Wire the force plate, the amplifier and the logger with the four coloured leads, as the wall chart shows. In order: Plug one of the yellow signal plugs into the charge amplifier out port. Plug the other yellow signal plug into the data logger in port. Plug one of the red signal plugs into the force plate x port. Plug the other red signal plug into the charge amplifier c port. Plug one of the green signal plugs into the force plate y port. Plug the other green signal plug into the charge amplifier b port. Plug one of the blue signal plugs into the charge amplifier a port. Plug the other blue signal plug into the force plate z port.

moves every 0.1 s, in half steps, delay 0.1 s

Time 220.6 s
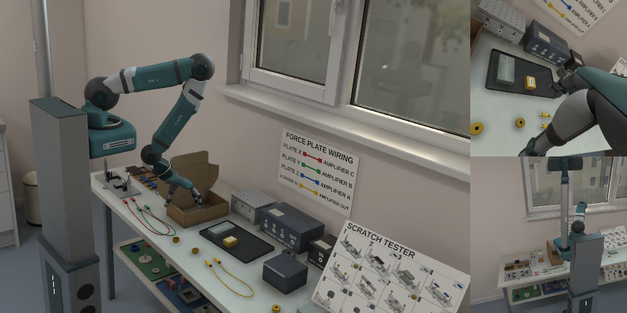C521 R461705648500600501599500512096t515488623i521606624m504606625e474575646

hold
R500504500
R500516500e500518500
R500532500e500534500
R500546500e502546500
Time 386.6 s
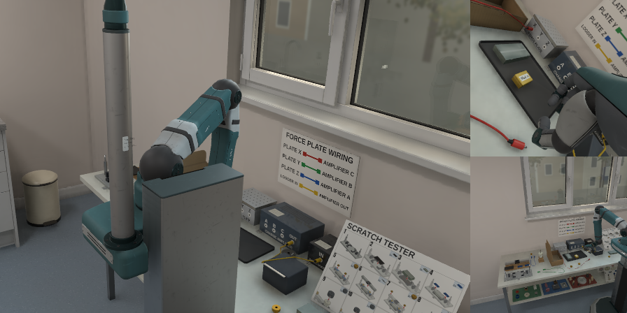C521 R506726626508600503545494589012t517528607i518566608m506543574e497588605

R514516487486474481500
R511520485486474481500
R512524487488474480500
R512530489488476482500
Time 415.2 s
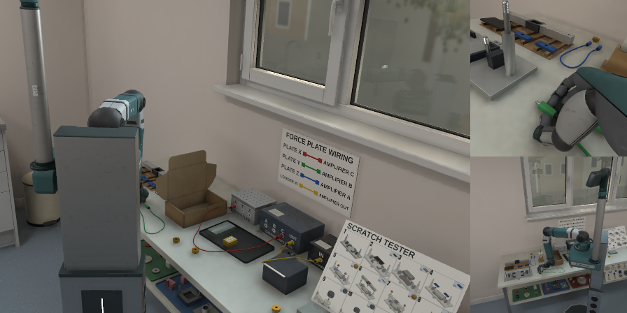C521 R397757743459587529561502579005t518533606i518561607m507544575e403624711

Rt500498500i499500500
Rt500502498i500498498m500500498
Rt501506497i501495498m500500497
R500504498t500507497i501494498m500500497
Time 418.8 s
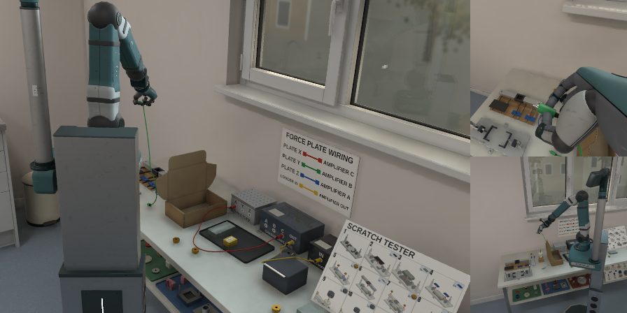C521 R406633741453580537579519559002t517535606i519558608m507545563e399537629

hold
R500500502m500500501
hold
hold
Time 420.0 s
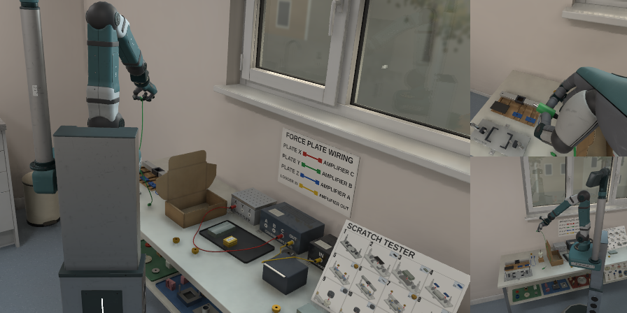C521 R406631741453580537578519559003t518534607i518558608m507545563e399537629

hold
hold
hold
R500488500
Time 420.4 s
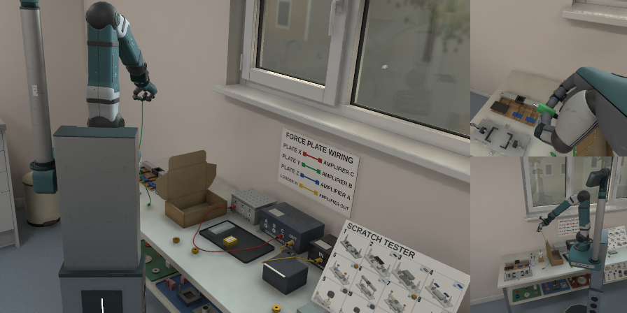C521 R406631741453580537578519559003t518534607i518558608m507545563e399537629

R500472500
R500458498
R500450498
R500440500
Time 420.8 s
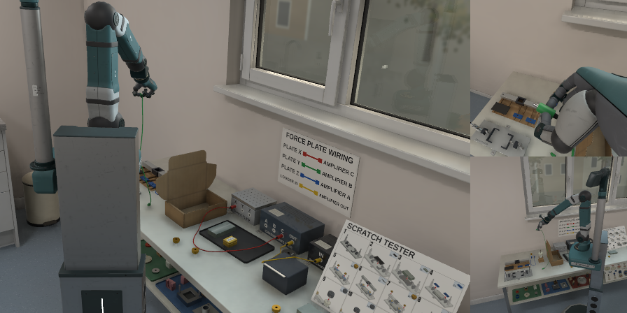C521 R406624741453580537578519559003t518534607i518558608m507545563e398537624

R502434502
R502428502502500500500
R503418503
R503412505502500500500
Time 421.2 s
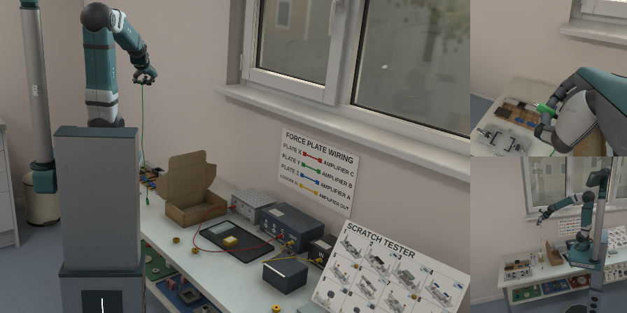C521 R406609741453580538579518559003t518534607i518558608m507545563e397537617

R504410507504502499500
R506408507506502501500
R508408507506502499500
R509410506506502499500
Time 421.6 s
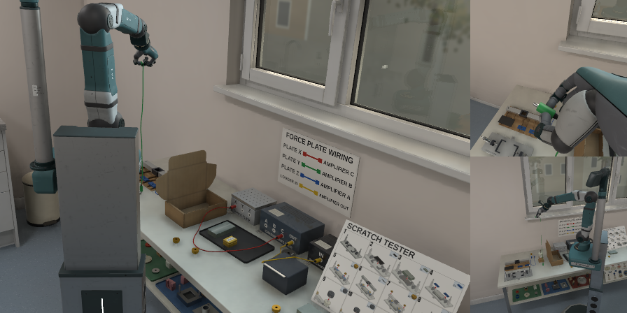C521 R407589742454579541579516559003t518534607i518558608m507545563e396538614

R510410508506502499500
R511410506508502498500
R513410503508504498500
R518410500508504498500
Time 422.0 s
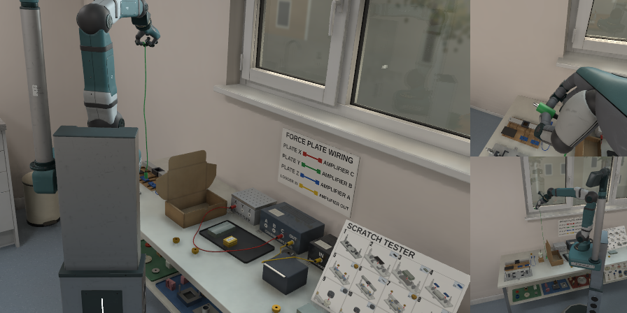C521 R410569744455577546581512558003t518534607i518558608m507545563e396538614

R522410499510506498500
R530414496510508498500
R537418492508510498500
R547424490508512498500
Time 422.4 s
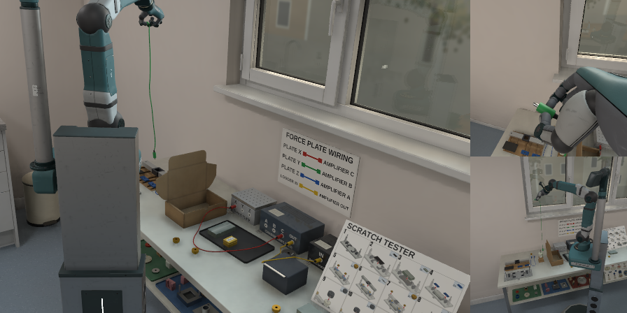C521 R416549743459574553583508555003t518534607i518558608m507545563e396537615

R555432488508514498500
R564444484506516499500t500505498
R571456479503518497500i501495497
R579470475503520497500t500506497i501494496
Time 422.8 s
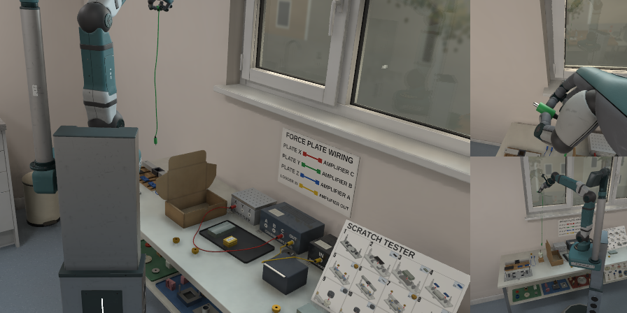C521 R428535741466572560589504545003t518534607i518558608m507545563e395537618

R582482470502520500500t501507497i502493496m500500499
R585492466500522500500t501508497
R586498461500522500500t501509496i501492495
R586506453500524500500
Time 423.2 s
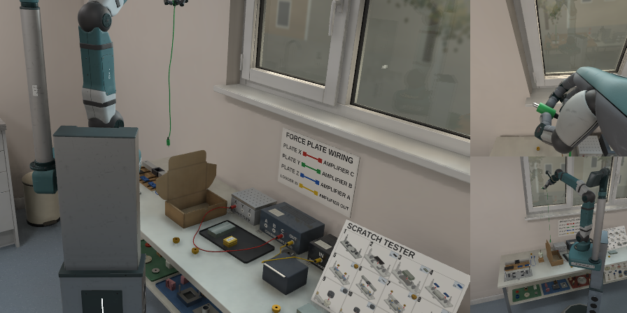C521 R446531735476571566595504531002t518534606i519558607m507545563e395537619

R586512445498524500500
R585516439496524501500i502492496
R582520435496526501500
R578526434496524501500
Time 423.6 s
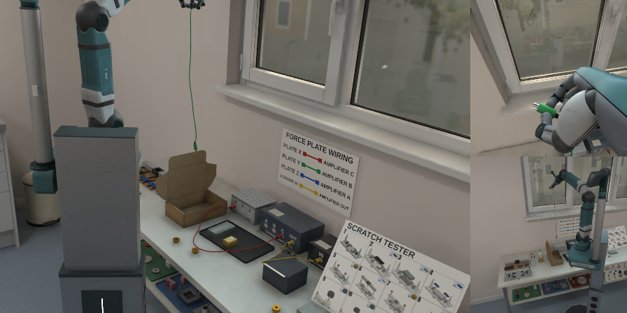C521 R464533723487572568599505513002t517535606i519558607m507545563e392537619

R574530433495524503500
R570534434495524505500
R566538437495522505500
R560542438493520506500
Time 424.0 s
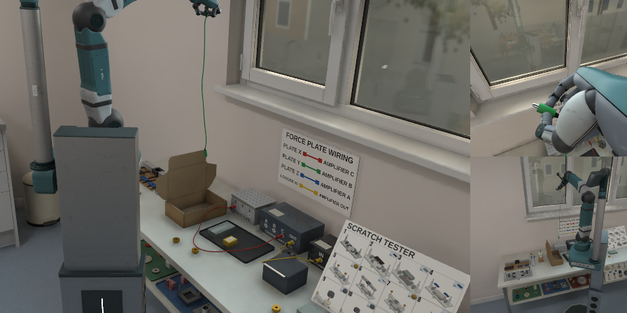C521 R479540710497574568600508496002t517535606i520558607m507545563e390537619

R555546439493518506500
R551548440495518505500
R548550439495518507500
R545550435493518508500
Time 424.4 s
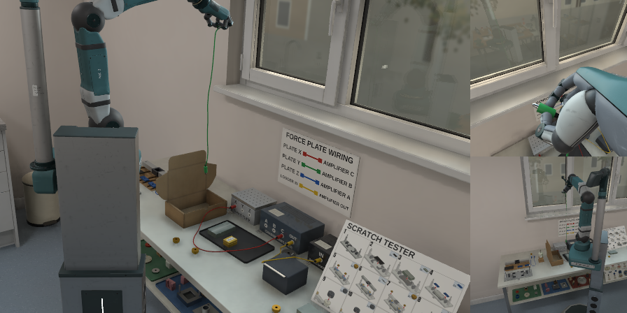C521 R490550698503576565598512482002t517535606i520558607m507545563e389537620

R545550431493520508500
R544552427495520507500
R543552423495520507500t503508497
R542550419495522507500
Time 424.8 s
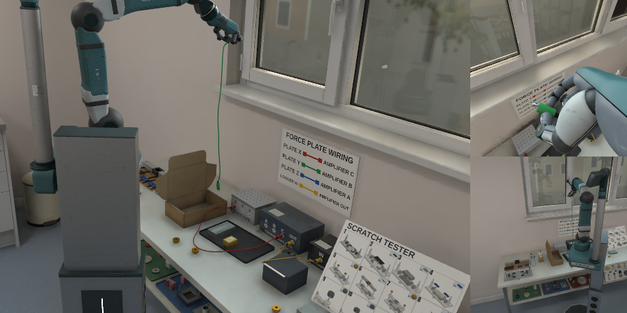C521 R499561684508579561593517467002t517535606i520558607m507545563e389537622

R541548416497522505500
R537548416498522502500
R533548415498522502500
R529548416498520502500
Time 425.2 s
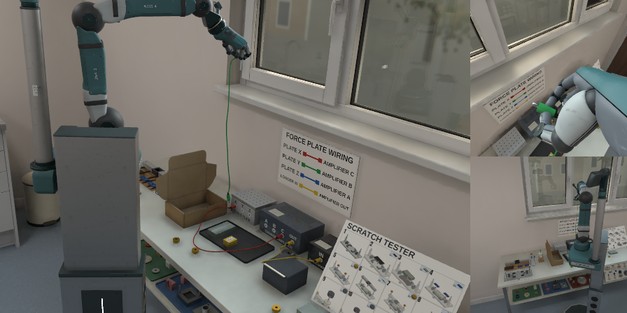C521 R508572667514580559586520452002t518535606i520558608m507545563e389537623

R527546416498520500500
R523544417500520498500
R519542416500520498500
R513540419499518496500
